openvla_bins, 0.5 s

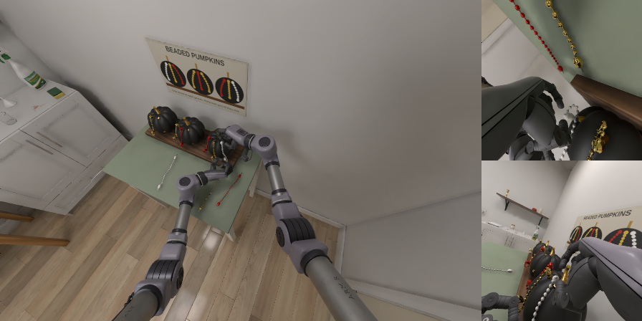R -82 -89 738, -58 21 79, -54 -82 -19, 11, tips 15 28 108, 23 65 110, 5 43 74, -11 40 66, -27 38 59. L -74 -2 788, 35 -83 43, -88 -45 -17, 11, tips 16 -28 108, 23 -65 109, 5 -43 74, -11 -40 66, -27 -37 60. Base. Head 0 60. Camera 1592, 0 -50 -87

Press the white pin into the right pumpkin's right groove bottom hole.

147 101 144 177 171 96 31 128 128 128 128 128 128 128 128 128 128 128 128 128 128 128 120 127 124 89 120 71 28 128 128 128 128 128 128 128 128 128 128 128 128 128 128 128 128 128 128 128 128
